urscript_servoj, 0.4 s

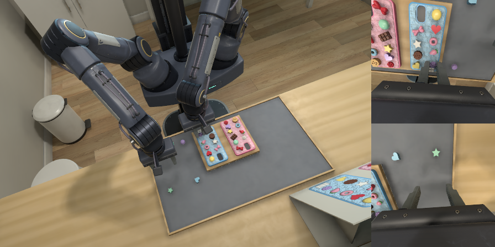R joints 15 34 19 100 -38 55 25, 475 -232 71, 0 1 -100, 0 -100 -1, 58. L joints -46 50 -9 93 -11 51 48, 407 -76 75, 0 0 -100, 2 -100 0, 16. Torso joints 497. Base. Camera 880 -155 846, -57 5 -82, 31 94 -16
servoj([0.2634, 0.5946, 0.3374, 1.7389, -0.6648, 0.9610, 0.4407]) # right
rq_move(120) # right
servoj([-0.7951, 0.8721, -0.1552, 1.6193, -0.1915, 0.8908, 0.8401]) # left
rq_move(218) # left
set_torso([0.497])
set_base([0.000, 0.000, 0.0000])

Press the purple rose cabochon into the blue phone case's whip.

servoj([0.2619, 0.5941, 0.3367, 1.7397, -0.6658, 0.9608, 0.4433]) # right
servoj([-0.7916, 0.8706, -0.1565, 1.6228, -0.1911, 0.8862, 0.8400]) # left
rq_move(225) # left
